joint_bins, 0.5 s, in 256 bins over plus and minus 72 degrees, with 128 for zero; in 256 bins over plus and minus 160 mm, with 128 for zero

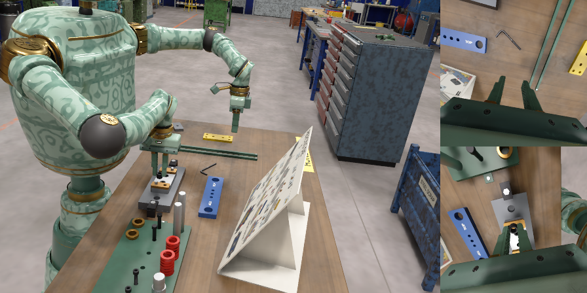R joints 76 23 -94 120 105 -109 30, 313 -49 102, 0 -1 -100, -97 -24 0, 17. L joints 94 55 -99 108 117 -97 96, 442 268 165, 0 -1 -100, -23 97 -1, 35. Torso joints 419. Base. Camera 786 -957 663, -28 87 -42, 94 34 9

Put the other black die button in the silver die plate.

121 103 124 109 121 130 135 1 128 128 128 128 128 128 128 81 130 128 128 128
